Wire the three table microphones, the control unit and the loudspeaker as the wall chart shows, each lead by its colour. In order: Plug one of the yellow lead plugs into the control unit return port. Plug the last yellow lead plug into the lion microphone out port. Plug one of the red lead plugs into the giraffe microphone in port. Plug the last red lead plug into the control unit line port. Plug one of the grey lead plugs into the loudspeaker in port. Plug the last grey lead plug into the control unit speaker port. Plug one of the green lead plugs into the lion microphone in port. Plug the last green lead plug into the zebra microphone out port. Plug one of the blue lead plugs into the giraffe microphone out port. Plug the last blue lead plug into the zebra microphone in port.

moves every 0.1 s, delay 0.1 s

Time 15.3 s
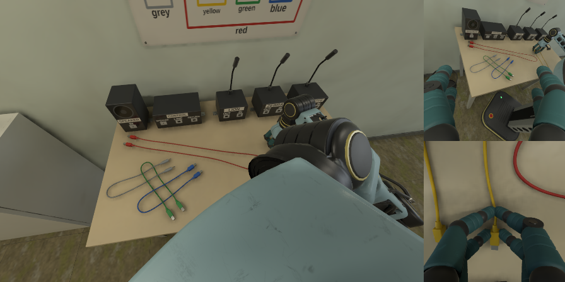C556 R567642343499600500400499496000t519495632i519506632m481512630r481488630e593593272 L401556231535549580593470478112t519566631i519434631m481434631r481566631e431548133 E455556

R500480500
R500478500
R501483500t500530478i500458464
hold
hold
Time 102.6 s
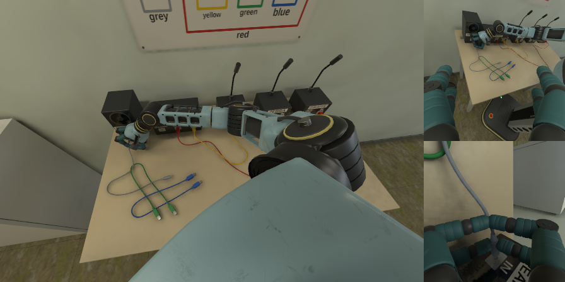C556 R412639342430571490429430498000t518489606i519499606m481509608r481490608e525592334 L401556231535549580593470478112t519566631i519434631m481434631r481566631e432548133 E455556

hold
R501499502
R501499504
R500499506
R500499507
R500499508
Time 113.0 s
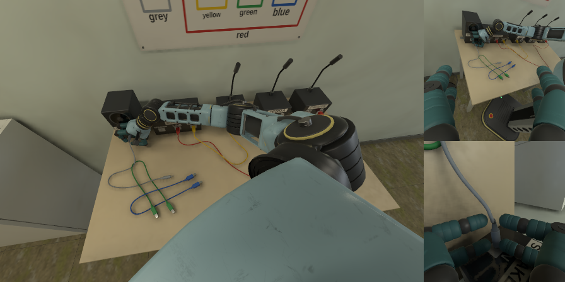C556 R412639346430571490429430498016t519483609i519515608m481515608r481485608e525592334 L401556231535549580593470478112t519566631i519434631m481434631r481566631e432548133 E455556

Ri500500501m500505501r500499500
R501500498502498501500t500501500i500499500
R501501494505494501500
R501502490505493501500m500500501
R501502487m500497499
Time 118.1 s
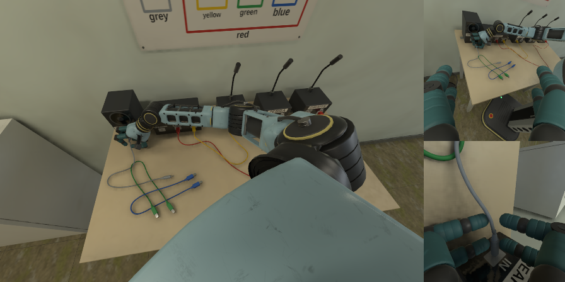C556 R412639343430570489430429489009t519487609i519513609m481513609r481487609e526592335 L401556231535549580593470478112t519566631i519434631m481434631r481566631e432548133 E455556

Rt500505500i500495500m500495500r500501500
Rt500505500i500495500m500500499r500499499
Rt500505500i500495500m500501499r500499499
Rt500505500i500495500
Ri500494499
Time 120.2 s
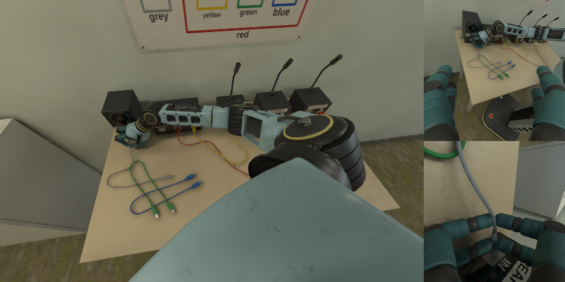C556 R412639343430570490430429489000t519493609i519508609m481510608r481489608e526592335 L401556231535549580593470478112t519566631i519434631m481434631r481566631e432548133 E455556

Rt500491500i500509500m500507501r500494501
Rt500496500i500505500
Rm500502500r500499500
hold
R501500499
R500501499
R500502499
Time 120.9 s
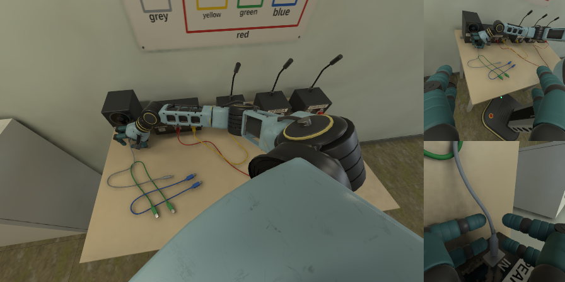C556 R412639343430570489430429489017t519483609i519517609m481517609r481483609e526592335 L401556231535549580593470478112t519566631i519434631m481434631r481566631e432548133 E455556

hold
hold
hold
Rt500505500i500495500m500495500r500505500
hold
Rt500505500i500495500m500495500r500505500
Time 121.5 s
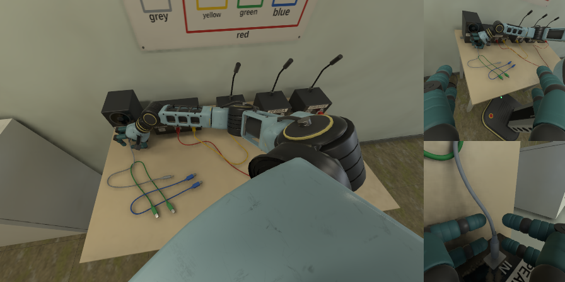C556 R412640343430570489430429489016t519484609i519516609m481516609r481484609e525592334 L401556231535549580593470478112t519566631i519434631m481434631r481566631e432548133 E455556

Rt500505500i500495500m500495500r500505500
Rt500505500i500495500m500500499r500501500
Rt500505500i500495500m500500499r500500499
Rt500505500i500495500
Rt500505500i500495500r500500499
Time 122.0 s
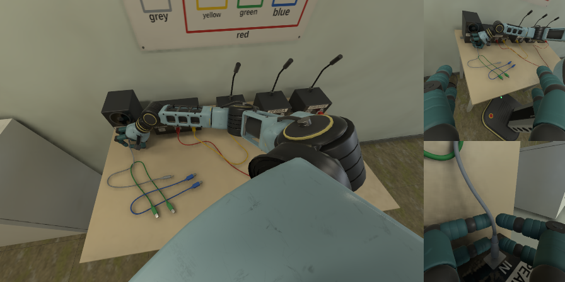C556 R412640343430570489430429489000t519492609i519509609m481513610r481488610e525592334 L401556231535549580593470478112t519566631i519434631m481434631r481566631e432548133 E455556

Rt500505500i500495500
Rt500506499i500494499
Ri500493499
Rt500505496i500493495m500495497r500505497
Rt500510490i500485486m500486490r500514490
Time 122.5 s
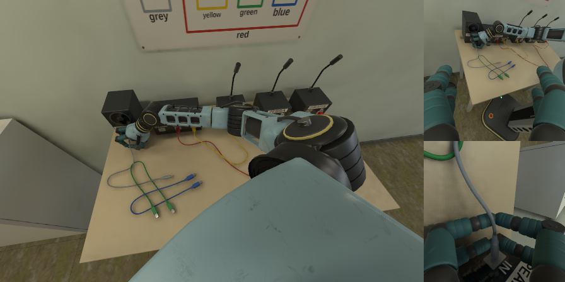C556 R412640343430570489430429489000t519496612i519507612m481513609r481487609e525592334 L401556231535549580593470478112t519566631i519434631m481434631r481566631e432548133 E455556

Rt500515484i500478476m500480482r500520482
Rt500515484i500478475m500480481r500520481
hold
Rm500481483
Rt500514486r500519482
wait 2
R500500501
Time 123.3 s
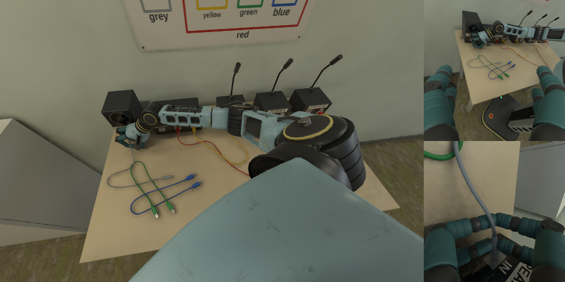C556 R412640343430570489430429489000t519497609i519506611m481510608r481490608e525592334 L401556231535549580593470478112t519566631i519434631m481434631r481566631e432548133 E455556

R500500503
R500499506
R500499508
R500499510
R499499512
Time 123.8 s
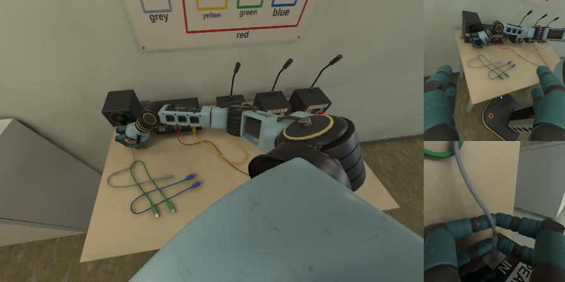C556 R411640344430570489430429489000t519497609i519506611m481510608r481490608e525592335 L401556232535549580593470478112t519566631i519434631m481434631r481566631e432548134 E455556

R500499512
hold
hold
R500500507
hold
hold
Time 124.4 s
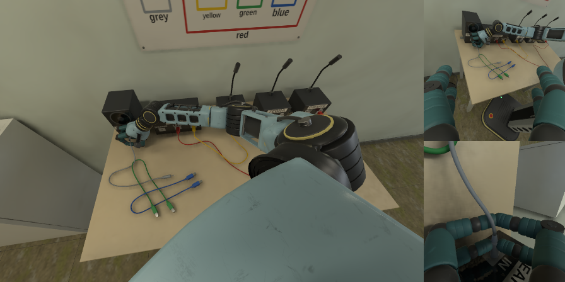C556 R411640346430570490430429489000t519497609i519506611m481510608r481490608e524592335 L401556232535549580593470478112t519566631i519434631m481434631r481566631e431548134 E455556

hold
R501500502
R501499498t500514487i500479477
R501499497t500508491i500485484m500487489r500514488
Rt500495497i500499494m500498497r500502496
Rt500488499i500511498m500507501r500493500
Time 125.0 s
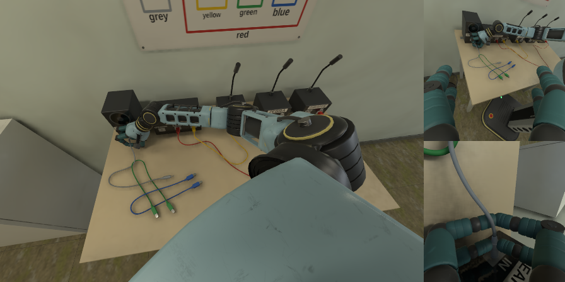C556 R411640344430570490430429489000t519496609i519506610m481510608r481490608e525592334 L401556232535549580593470478112t519566631i519434631m481434631r481566631e432548133 E455556

Rt500486501i500512500m500508502r500492501
Rt500489502m500508502r500492502
Rt500495501i500506501m500505501r500495501
Rm500501500r500498500
R502498499t500497500i500504500m500502500r500498500
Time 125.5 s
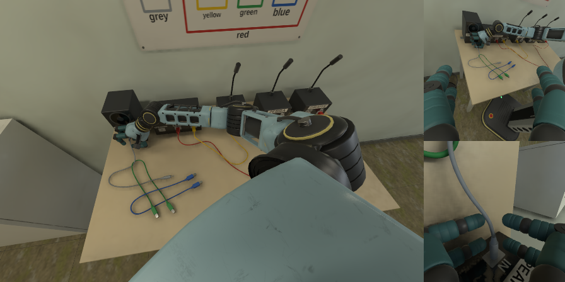C556 R411640344430570490430429489019t519482609i519517609m481519609r481481609e525592334 L401556231535549580593470478112t519566631i519434631m481434631r481566631e432548133 E455556

R503489496
R504480492500501499500t500498500
R508474488498505496500
R512475484497509493500
R517480481495513490500
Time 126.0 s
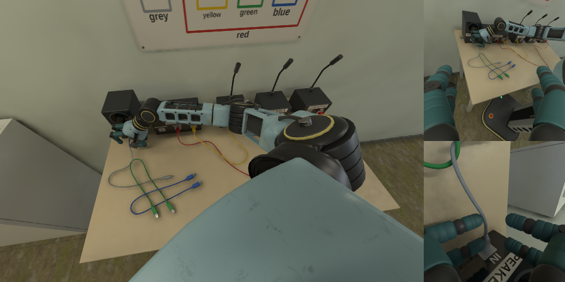C556 R413633341431572491428431492025t519479609i519521609m481520609r481480609e526591335 L401556231535549580593470478112t519566631i519434631m481434631r481566631e432548133 E455556

R519486480495515488500
R520490480494517487500e501495504
R520491480495519487500
R521491480495520487500
R521491480496520487500
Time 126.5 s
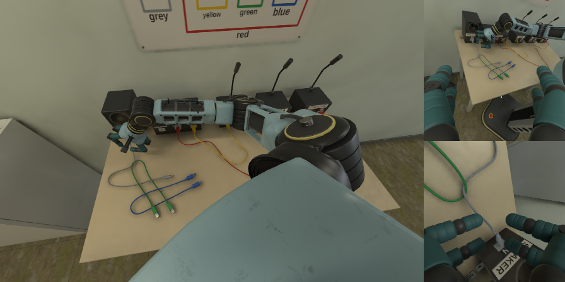C556 R421628333443582500419444515025t519479609i519521609m481520609r481480609e528589337 L401555231535549580593470478112t519566631i519434631m481434631r481566631e432548133 E455556

R521492480497520488500
R520493481498520488500
R520494481498521489500
R521496482497521489500
R521500482495521491500
